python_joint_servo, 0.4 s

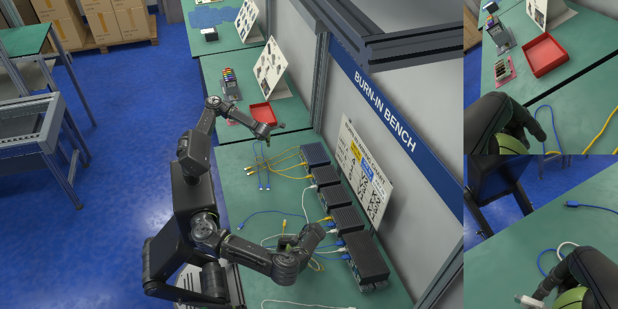R joints 97 42 -121 94 -50 83 112, 336 -225 65, -39 -39 -83, -49 85 -18, 0, tips 16 36 124, 16 56 125, 7 44 65, -10 42 58, -22 41 52. L joints 113 66 -115 118 -115 106 -40, 430 401 171, 17 1 -99, 0 -100 -1, 11, tips 15 -28 125, 15 -66 125, 6 -43 74, -10 -40 66, -21 -39 60. Torso joints 389. Base. Camera 103 -976 1498, 7 71 -70, 98 -17 -8
right.servo_j([1.699, 0.739, -2.110, 1.646, -0.870, 1.441, 1.961])
right.gripper.move(0.000)
right.move_thumb(0.016, 0.036, 0.124)
right.move_index(0.016, 0.056, 0.125)
right.move_middle(0.007, 0.044, 0.065)
right.move_ring(-0.010, 0.042, 0.058)
right.move_little(-0.022, 0.041, 0.052)
left.servo_j([1.975, 1.155, -2.003, 2.058, -2.002, 1.850, -0.693])
left.gripper.move(0.011)
left.move_thumb(0.015, -0.028, 0.125)
left.move_index(0.015, -0.066, 0.125)
left.move_middle(0.006, -0.043, 0.074)
left.move_ring(-0.010, -0.040, 0.066)
left.move_little(-0.021, -0.039, 0.060)
torso.move(0.389)
base.move(0.000, 0.000, 0.000)

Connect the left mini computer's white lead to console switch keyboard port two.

right.servo_j([1.821, 0.601, -2.139, 1.814, -1.172, 1.513, 1.873])
right.move_thumb(0.017, 0.047, 0.120)
right.move_index(0.018, 0.045, 0.121)
right.move_middle(0.007, 0.045, 0.063)
right.move_ring(-0.010, 0.043, 0.056)
right.move_little(-0.022, 0.042, 0.052)
left.move_ring(-0.010, -0.041, 0.065)
left.move_little(-0.021, -0.039, 0.059)
